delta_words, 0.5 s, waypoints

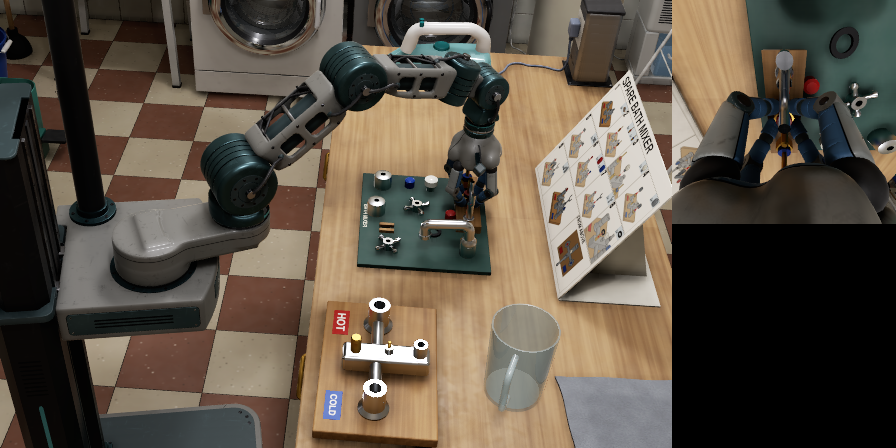R 311 1175 1544, 0 100 0, -66 0 75, 21, tips 0 -19 157, 19 0 157, 0 21 157, -20 0 157. Base. Camera 1221, 2 63 77, 100 -3 0

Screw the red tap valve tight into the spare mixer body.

R up 16 tipaway 0 close 16t500514493i480500489m500477488r523500488 B500500500
